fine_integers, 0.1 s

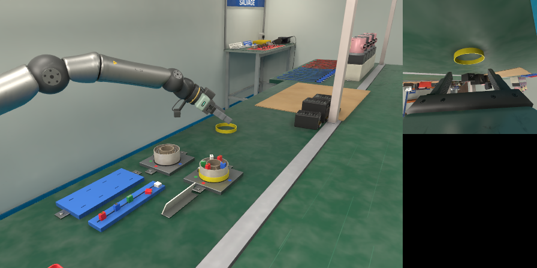R 837 -375 54, 56 -56 -60, 71 71 0, 85. Base. Camera -23 -879 386, 76 53 -37, 57 -82 -1
83724,-37483,5428,8644,20816,-4261,8458,0,0,0

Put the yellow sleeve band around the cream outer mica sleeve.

83941,-37519,3624,8627,20776,-4248,8458,-10,-1,0
